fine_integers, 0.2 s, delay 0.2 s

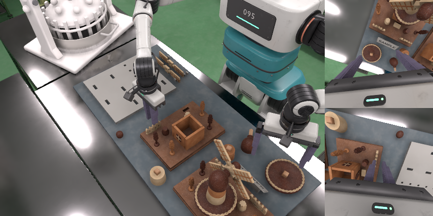R 541 -69 90, 0 1 -100, 1 -100 -1, 23. L 380 360 181, 0 0 -100, 50 -86 -1, 128. Base. Camera 910 545 997, -36 -53 -77, -78 62 -6
54129,-6893,8980,-31342,-171,0,2324,37980,36019,18060,-30285,-8157,18,12800,0,0,0

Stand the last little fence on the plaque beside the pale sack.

50506,-13201,10944,-31047,-4373,44,3324,37995,36027,18046,-30279,-8158,15,12800,-11,-3,0
